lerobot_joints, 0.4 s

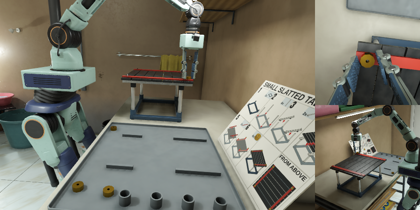R joints 3 37 14 82 -10 62 80, 594 56 248, 1 0 -100, -93 -37 0, 35. Torso joints 418. Base. Camera 474 -890 362, -2 96 -28, 100 4 5
{"j1.pos": 3.4, "j2.pos": 37.0, "j3.pos": 13.9, "j4.pos": 81.8, "j5.pos": -9.5, "j6.pos": 62.1, "j7.pos": 80.3, "grip.pos": 25, "t1.pos": 418.3, "forward.pos": 0.0, "left.pos": 0.0, "turn_left.pos": 0.0}

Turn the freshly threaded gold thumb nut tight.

{"j1.pos": 11.1, "j2.pos": 38.6, "j3.pos": 25.7, "j4.pos": 81.8, "j5.pos": -17.5, "j6.pos": 63.3, "j7.pos": 35.0, "grip.pos": 26, "t1.pos": 417.7, "forward.pos": 0.0, "left.pos": -0.2, "turn_left.pos": 0.0}
